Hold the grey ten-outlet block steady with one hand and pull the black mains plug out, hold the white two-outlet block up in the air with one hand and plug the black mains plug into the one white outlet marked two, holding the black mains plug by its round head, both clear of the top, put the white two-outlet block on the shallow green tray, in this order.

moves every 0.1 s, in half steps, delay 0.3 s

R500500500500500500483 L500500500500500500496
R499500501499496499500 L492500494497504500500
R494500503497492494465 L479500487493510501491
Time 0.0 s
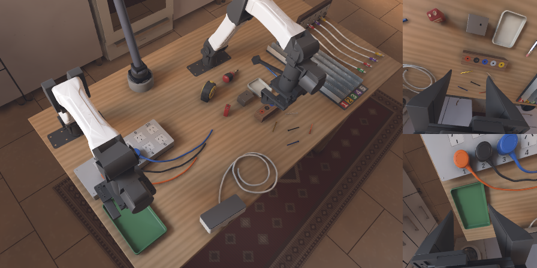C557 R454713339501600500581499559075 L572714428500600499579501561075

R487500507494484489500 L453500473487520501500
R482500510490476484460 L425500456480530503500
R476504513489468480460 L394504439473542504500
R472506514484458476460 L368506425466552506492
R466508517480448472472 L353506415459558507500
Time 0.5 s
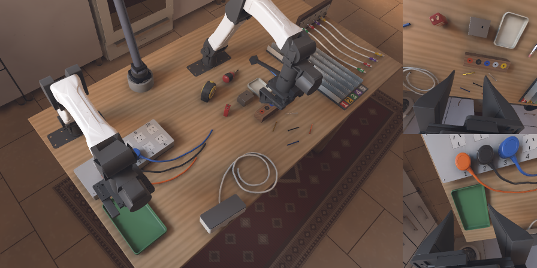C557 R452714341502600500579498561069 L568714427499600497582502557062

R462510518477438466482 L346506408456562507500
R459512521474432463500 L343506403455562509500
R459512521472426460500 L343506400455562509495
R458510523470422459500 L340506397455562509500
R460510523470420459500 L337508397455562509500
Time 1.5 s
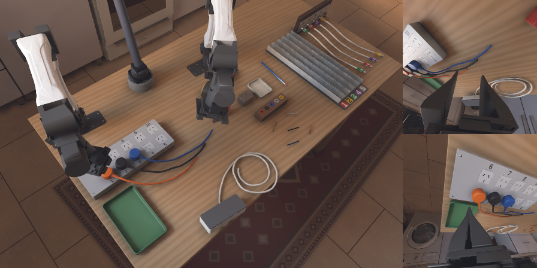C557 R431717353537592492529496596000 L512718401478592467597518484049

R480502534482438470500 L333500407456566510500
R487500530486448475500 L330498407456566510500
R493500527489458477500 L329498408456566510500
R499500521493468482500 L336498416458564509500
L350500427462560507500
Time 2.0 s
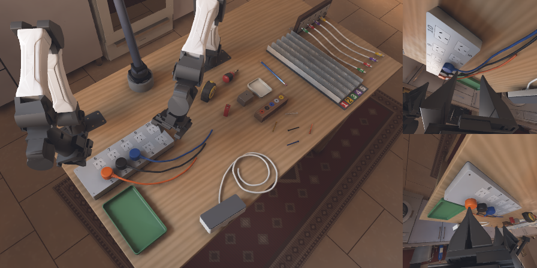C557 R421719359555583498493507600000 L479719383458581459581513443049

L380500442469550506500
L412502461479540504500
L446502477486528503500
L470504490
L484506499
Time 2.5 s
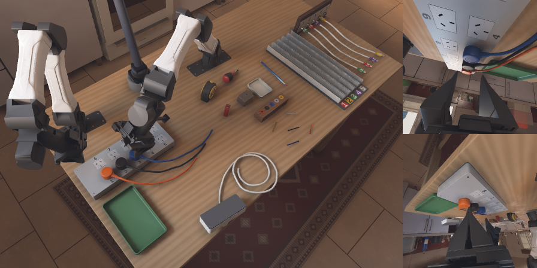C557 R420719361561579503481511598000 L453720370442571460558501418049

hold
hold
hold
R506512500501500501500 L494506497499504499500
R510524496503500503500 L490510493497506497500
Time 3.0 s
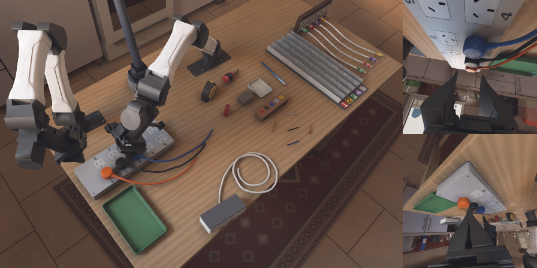C557 R420719361561579503480511597000 L450720368439569461552498415049

R514544494506504506500 L484518487497508494500
R517556489507506507500 L480524483497508492500
R514556486 L483526486499508490500
R510546482501508507500 L489524492499508490500
R507530482
R503518483 L501514501
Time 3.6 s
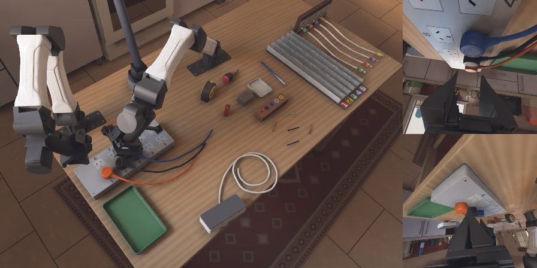C557 R423725363560580508479506598000 L447721366439569461550496413049

hold
hold
hold
R499504499501502501500
R497504500
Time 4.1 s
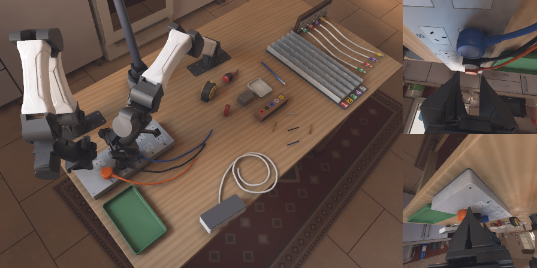C557 R425730360559581506481506598000 L445723365439570463547494412049

hold
L501508501
R503504500501502499500 L500512506504500499500
R506506500 L497516508506500500500
R504514501 L494522508507500501500
R500520500501504501500 L493530507508500503500
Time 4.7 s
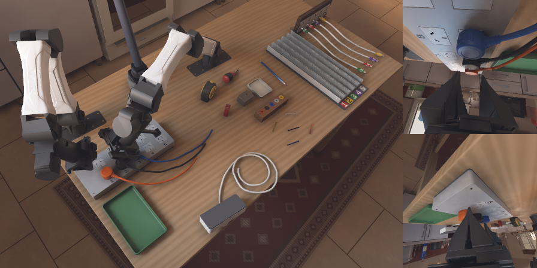C557 R425730360559581506482506598000 L445723365439570463547494412049

R492524500500504508500 L492536506
R480524497500502514500 L492536503
R469528497500502523500 L492528500
R459532499500500528500 L492518497499500504460
R453534499500500531500 L493510496499500504460
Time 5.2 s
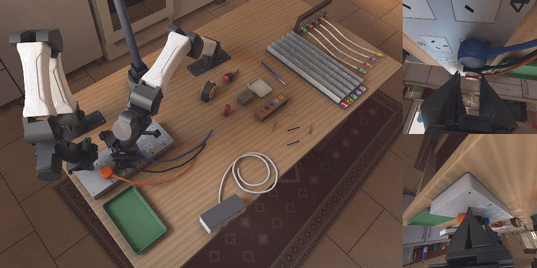C557 R425732361559581506483505598000 L445728366440572465547497412049

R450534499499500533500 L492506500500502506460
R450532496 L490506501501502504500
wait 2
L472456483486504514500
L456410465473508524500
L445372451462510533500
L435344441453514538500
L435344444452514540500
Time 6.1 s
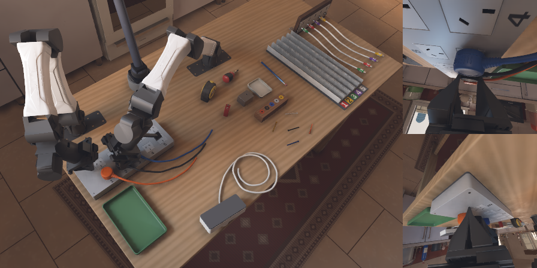C557 R424733361557582507483503598000 L445729365440571464548496412036

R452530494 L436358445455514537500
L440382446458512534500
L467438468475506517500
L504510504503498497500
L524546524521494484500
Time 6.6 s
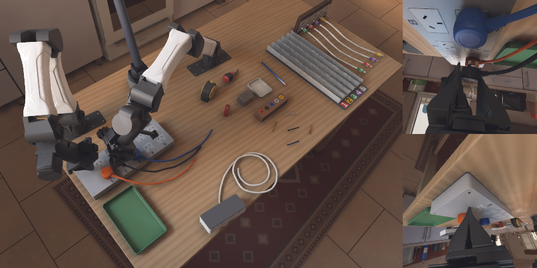C557 R424733362557582507483503598000 L440713360431557456546488412038

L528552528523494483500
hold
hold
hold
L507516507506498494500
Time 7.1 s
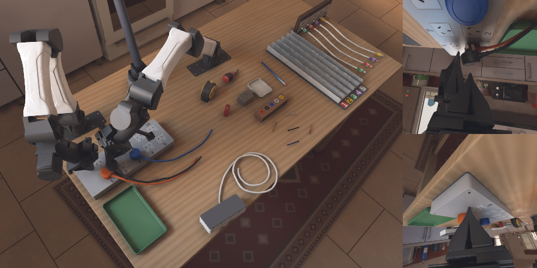C557 R424733362557582507483503598000 L441716361433561458546490412000

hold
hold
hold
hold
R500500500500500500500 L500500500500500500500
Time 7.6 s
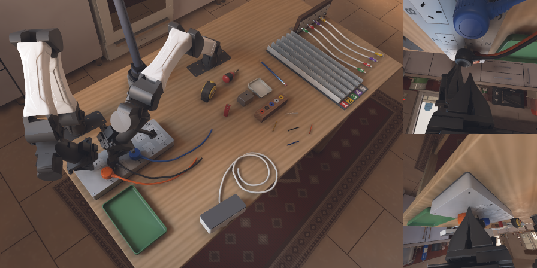C557 R424733362557582507483503598000 L442718362434564459547492412000

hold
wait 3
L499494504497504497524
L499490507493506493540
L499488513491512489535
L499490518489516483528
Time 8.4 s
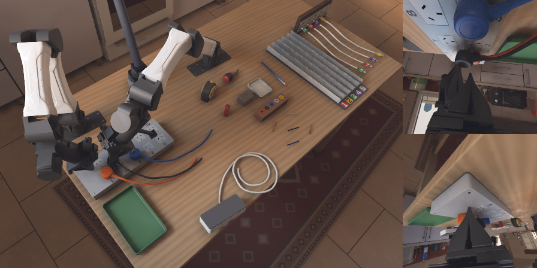C557 R425732361558581507483504598000 L442718362434564459547492412006

L501498524490518479500
L504506527491518477500
L506508525491516477500
L506508520493514482500
L507506513494510486500
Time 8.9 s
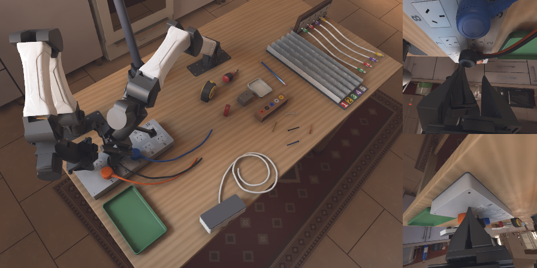C557 R425732361558581507483504598000 L440717364435566461540486409056

L507502507
hold
L507498504
L506496503499502496500
L506496503
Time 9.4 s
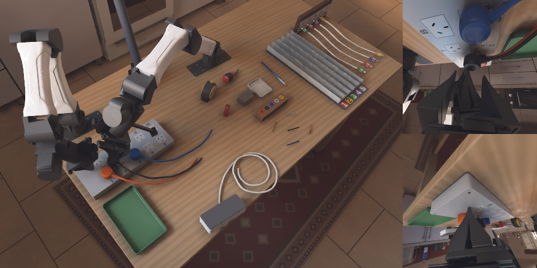C557 R425732361558581507483504598000 L440718367438570464532480407056

hold
hold
L503504497501498499500
L500512492501496499500
L500522489503494500500
L500536489
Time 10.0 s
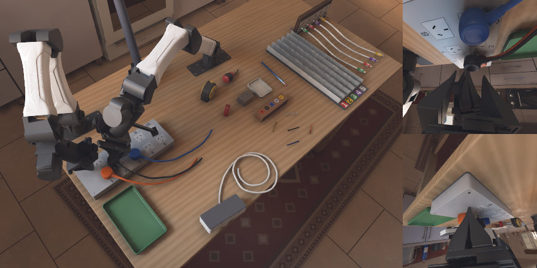C557 R425732361558581507483504598000 L441718367439570464531480407056

L500540489
L497538489
L497532489500496500500
L497524489
hold
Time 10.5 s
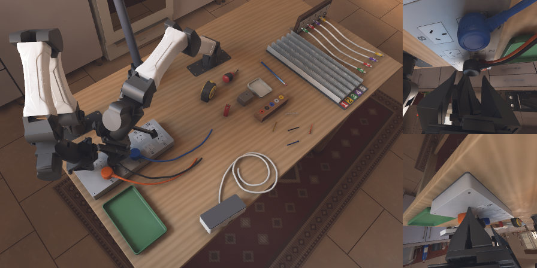C557 R425732361558581507483504598000 L441722366439571464532481407056

L499508490
hold
hold
L500504494499498501460
L500504494499498501460
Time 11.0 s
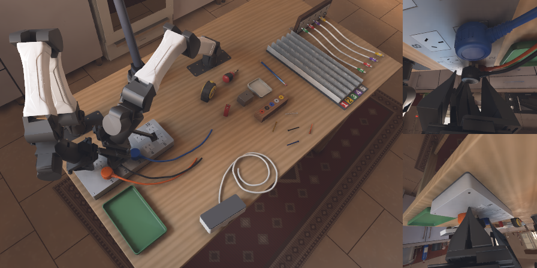C557 R425732361559581507483504598000 L440726366440571464533481407056

L500504494499498501460
L500504497500498500490
L500504497500498500490
L500504497500498500490
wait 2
R504500504503500497500 L500490500
R511490506501500490500 L503474503499500501500
R521474504499500482500 L506454506497500503500
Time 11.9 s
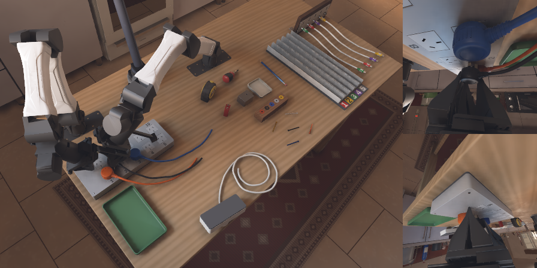C557 R425732361559581507483504598000 L440726365439571464533481408036

R528454503499500473510 L513434510496502504500
R530428501497502469509 L523406514493504507500
R527408501501506470517 L535388521490504507500
R533400501514514480500 L554376528487506507500
R542406500534524491524 L568374537486506506500
R566422490558542501500 L578376541486508506500
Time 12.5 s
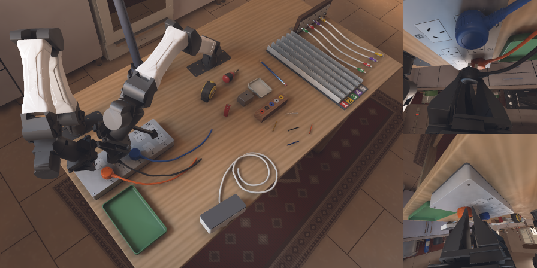C557 R427726360566575504485508599008 L442716366438568461534479408036

R593440480579558505513 L586376544484508504500
R614452473595570510500 L586380546484510504500
R627456469606578512513 L589384549486510503500
R630456466610582517500 L595394552486510503500
R627454469613584520515 L602408556487512501500
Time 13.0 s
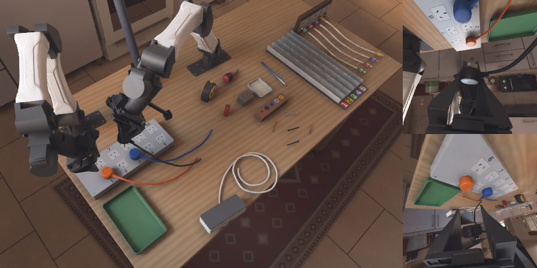C557 R439710356570571509498490599047 L456692371435561455535471411036

R627452471615584521500 L612428561492512500500
R627450474617582521500 L620444563493514499500
R630448471617580521500 L626458566496514499500
R631446470617580521500 L629468569496516499500
R634444467619580522500 L622472568496516499500
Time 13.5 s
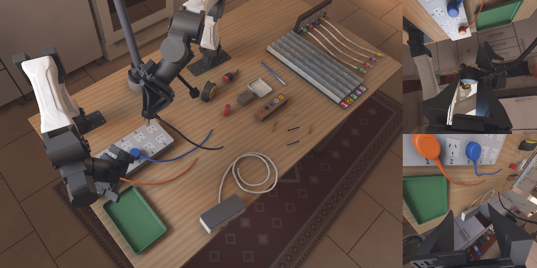C557 R460704348569569520534444576075 L474674378434555450535463414036

R634444467619580522500 L606476563496516499500
R636444463619578520500 L576484554497516500500
R637444459619578520500 L548488542
R640444453616576520500 L523494531
R640448450613574520500
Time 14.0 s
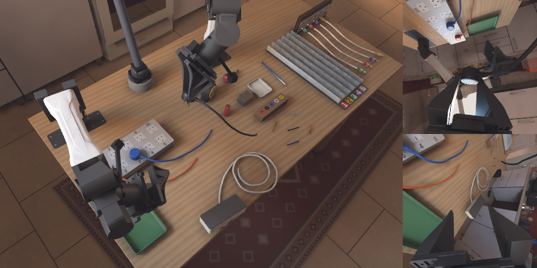C557 R484697340573562530561422513075 L500666387434554448533459415036

R633460449605568517500
R622476449591558514500 L493496510499508501500
R605496449568546511500
R585514452547532507500
R559522463
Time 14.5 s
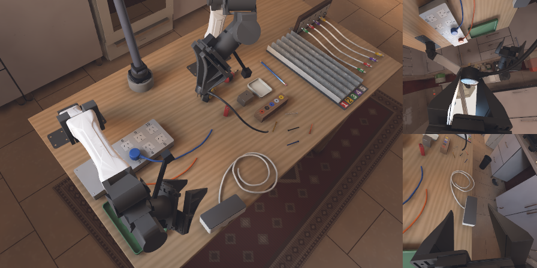C557 R510689333580551533559448439075 L507666392432555451529459413036

R538520473517514503500
R520512483
R511504489
hold
hold
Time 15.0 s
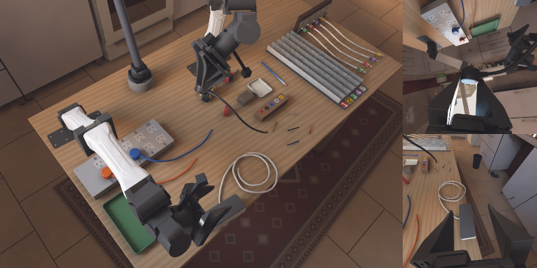C557 R523692327583546532549468419075 L507665392431555452528459413036

hold
R503504494
hold
hold
R501520501500500506500
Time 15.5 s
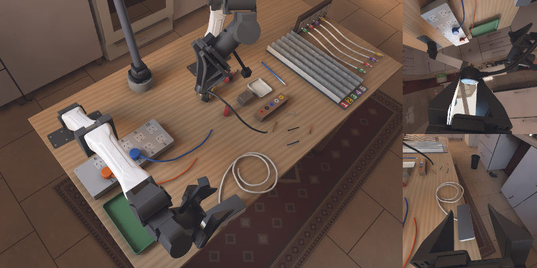C557 R524692326583546531548468418075 L507665392431555452528459413036

R500538506500498508500
R497566511501496516500
R496594518503496523500
R497610520501496524500
R497616517500496523500
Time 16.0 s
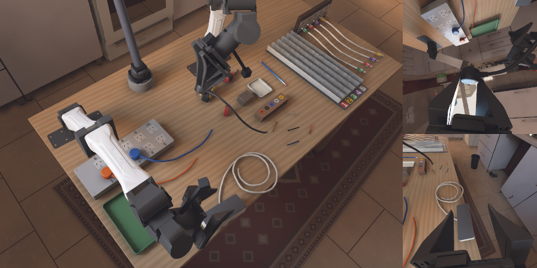C557 R525695327582547532549469419075 L507665392431555452528459413036

R499608507497496517500
R499594496494498511500
R500570489
R500548489
R501530490
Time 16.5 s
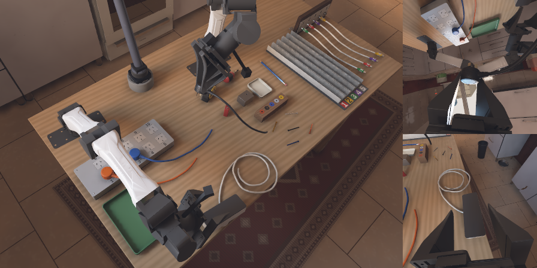C557 R524713330575556536554479419075 L507665392431555452528459413036

hold
hold
hold
hold
R501518493499500501500
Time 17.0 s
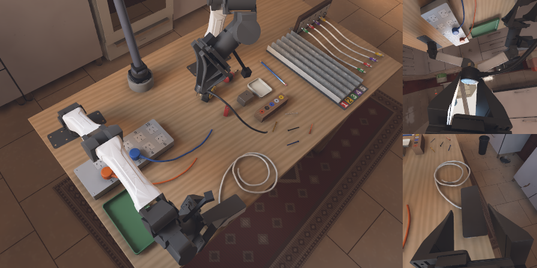C557 R524718329575557535555478419075 L507665392431555452528459413036

R503528492500502503500
R504542487
R504548487
R504550484497502500500
R503548483494500497500
R501538484
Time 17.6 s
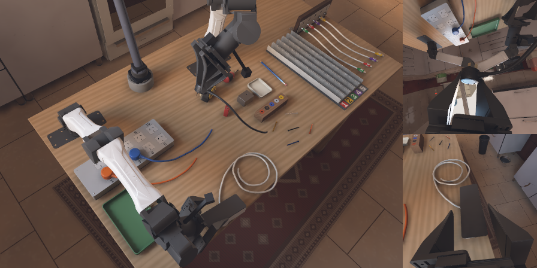C557 R524721328574557535555479419075 L507665392431555452528459413036

R501532487
R501520490
hold
hold
R501508496496500499460 L496496501
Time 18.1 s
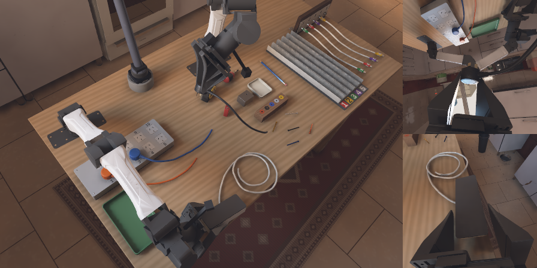C557 R525729326575557535554478419075 L507665392431555452528459413036

R501508496494500497460
R501508496496500499460
R500508494496500499490
R501508496496500499490
R501508496496500499490
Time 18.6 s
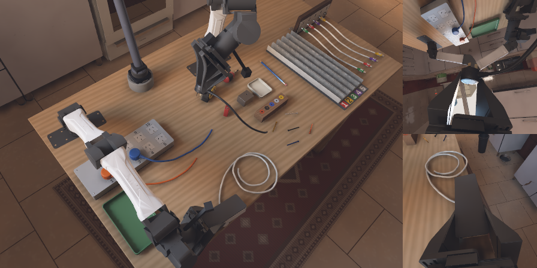C557 R525729326575556535554478419055 L507665392431555452528459413036

hold
hold
R500508497
R500508497494498500500
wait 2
R500500500
R499490504497498500500
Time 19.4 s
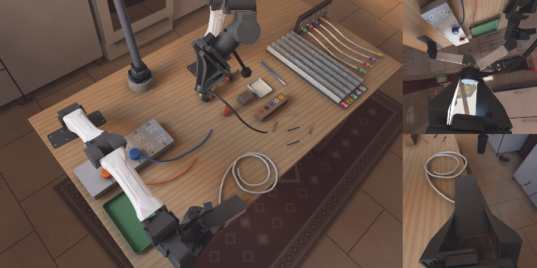C557 R525729326575556534554478418055 L507665392431555452528459413036

R500476508499500501500
R500462514
R496438521493498499500
R493416530487492490500
R483404542479486482500
R476400552469480472500
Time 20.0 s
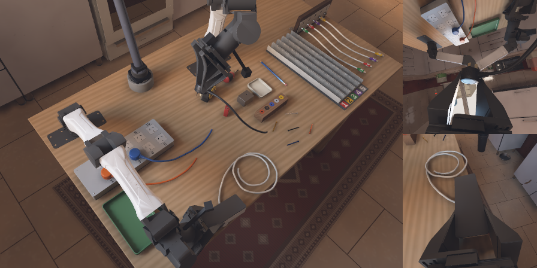C557 R525726327574558534554478419055 L507665392431555452528459413036

R469408559455474461500
R468414561442468453500
R470422558431464445500
R473428552423462441500
R476434550419460439500
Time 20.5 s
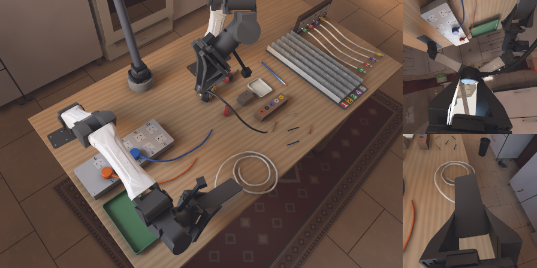C557 R519712336576556532558462428055 L507665392431555452528459413036

R477438548416460439500
R479440547415460438500
R477444548414460439500
R476448547414462439500
R476450547412462441500
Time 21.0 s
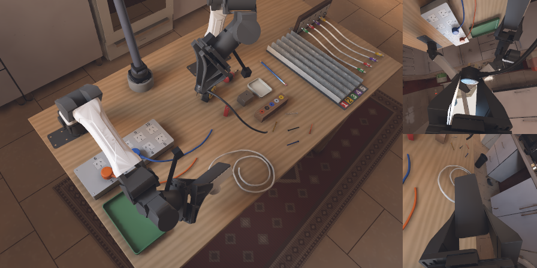C557 R513704346585547526553424462055 L507665392431555452528459413036

R476450547411464442500
R477452548411466442500
R477456548409468444500
R479460547409468444500
R477460545408470442500
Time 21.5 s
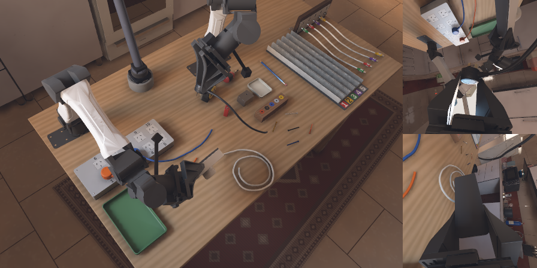C557 R507699355591534524532406510055 L507665392431555452528459413036

R477462545407472444500
R477464545407472444500
R479464544407474444500
R479468544405476442500
R479470544405478442500
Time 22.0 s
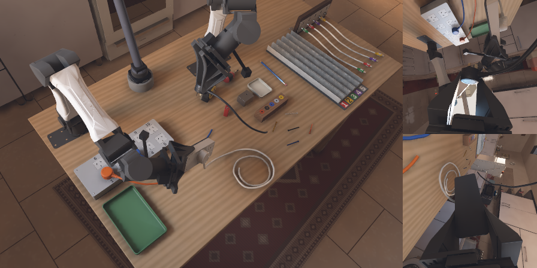C557 R501696364595520525504416554055 L507665392431555452528459413036

R477470542404480441500
R477468542404482441500
R477468542402484439500
R479468544402486439500
R479470544401488438500 L497500500496506501500
